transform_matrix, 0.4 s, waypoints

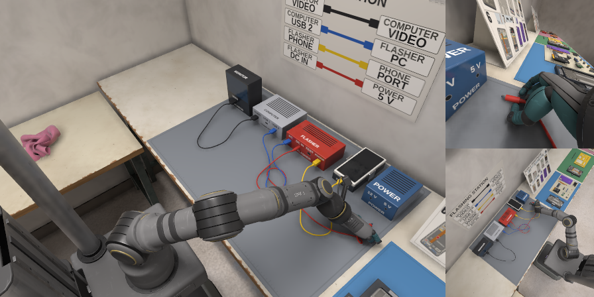R 593 -295 -1, 52 -5 -85, -9 -100 0, 13, tips 14 21 91, 14 56 92, 5 37 62. Base. Camera 82 -457 796, 35 62 -70, 81 -58 -11
matrix: 0.847 -0.092 0.524 0.593 -0.076 -0.996 -0.052 -0.295 0.526 0.004 -0.850 -0.001; gripper: 0.013; thumb: 0.014 0.021 0.091; index: 0.014 0.056 0.092; middle: 0.005 0.037 0.062
base: 0.000 0.000 0.000

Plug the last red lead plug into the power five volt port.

matrix: 0.812 0.070 0.579 0.594 0.060 -0.998 0.035 -0.291 0.580 0.006 -0.814 -0.005; gripper: 0.011; thumb: 0.014 0.023 0.091; index: 0.014 0.057 0.092; middle: 0.005 0.037 0.061
